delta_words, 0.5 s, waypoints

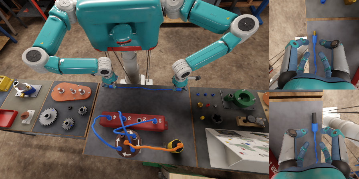R -216 709 421, -11 99 12, 79 1 61, 47, tips 0 -30 124, 30 0 123, 0 30 123, -30 0 123. L 216 708 381, 19 98 12, 62 -3 -78, 41, tips 0 27 123, 27 0 123, 0 -27 123, -27 0 123. Base. Camera 1628, -7 89 46, 100 8 0

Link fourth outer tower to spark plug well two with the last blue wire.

R left 1 down 53 away 8 ccw 2 close 2t500502500i498500500m500498500r502500500 L right 2 down 54 away 7 tipnear 2 tipleft 1 close 1t500498500i498500500m500502500r502500500 B500500500
